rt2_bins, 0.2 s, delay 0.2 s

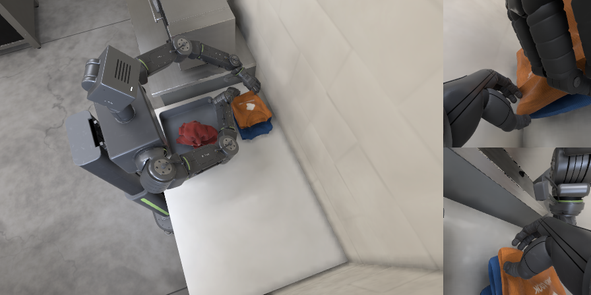R 525 198 68, 20 6 -98, 65 74 18, 29, tips 13 19 104, 18 60 105, 3 61 105, -10 61 102, -23 62 92. L 651 191 66, 31 -13 -94, -32 92 -23, 30, tips 12 -18 104, 18 -60 106, 3 -60 105, -10 -60 102, -23 -62 92. Base. Camera 198 -519 1208, 12 38 -92, 91 -41 -5

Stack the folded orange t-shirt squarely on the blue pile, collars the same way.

0 128 129 132 128 128 130 163 128 128 128 128 128 128 128 128 128 128 128 128 128 128 128 128 128 132 128 128 128 161 128 128 128 128 128 128 128 128 128 128 128 128 128 128 128 128 128 128
